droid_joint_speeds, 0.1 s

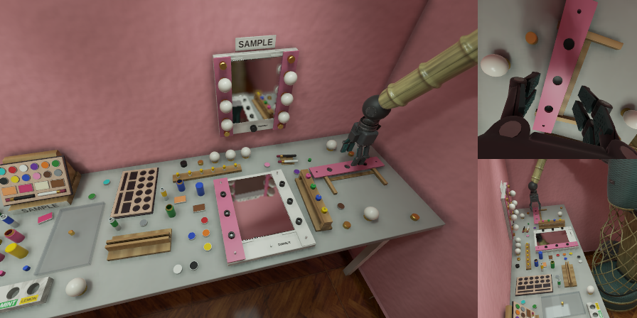R joints 121 52 4 97 -65 -31 -60, 619 -595 890, -1 0 -100, -96 27 1, 71. Torso joints 845. Camera 255 126 1541, 62 -32 -72, -46 -89 0

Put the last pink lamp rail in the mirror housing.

[-0.30, -0.02, 0.11, -0.15, 0.03, 0.14, -0.05, 0.37, 0.001]
